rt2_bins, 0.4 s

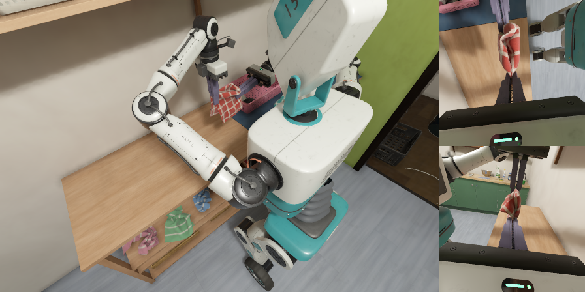R 401 -74 283, 7 97 -24, 100 -7 0, 3. L 407 38 312, 0 0 -100, -100 7 0, 4. Base. Camera -118 419 773, 54 -38 -75, -66 -75 -9

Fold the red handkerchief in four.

0 128 128 128 128 128 128 216 128 128 128 128 128 128 255 128 128 128
